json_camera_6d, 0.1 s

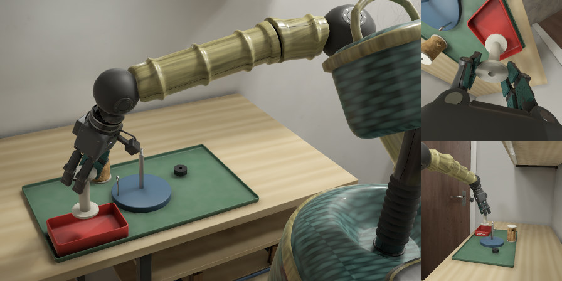R -271 72 1145, -41 71 57, -38 44 -81, 52. Camera 805, 6 -87 -49
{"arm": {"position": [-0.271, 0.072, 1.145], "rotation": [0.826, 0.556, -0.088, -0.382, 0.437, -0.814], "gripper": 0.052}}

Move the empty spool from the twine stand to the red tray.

{"arm": {"position": [-0.272, 0.085, 1.152], "rotation": [0.828, 0.554, -0.082, -0.376, 0.441, -0.815], "gripper": 0.043}}
